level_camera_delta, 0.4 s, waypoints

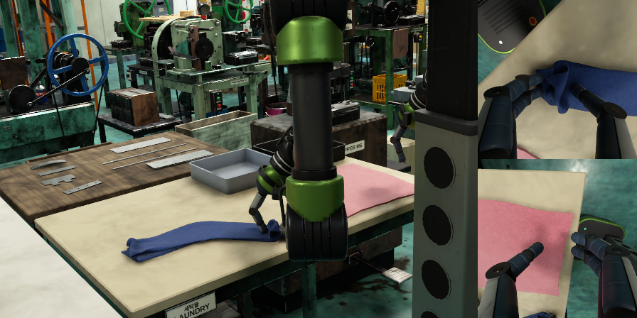R 417 491 1487, -4 100 3, 67 5 -74, 41, tips 0 -30 145, 12 28 146, -12 28 147. L 46 562 1265, -6 100 2, -98 -7 16, 38, tips 0 27 145, 12 -29 146, -12 -28 146. Base. Camera 581, -2 29 96, 100 7 0

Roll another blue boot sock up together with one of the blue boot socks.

R500500500500500500501t500499500i500500500m500501500 L493501503500500500487t500492500i500505500m500507500 B500500500
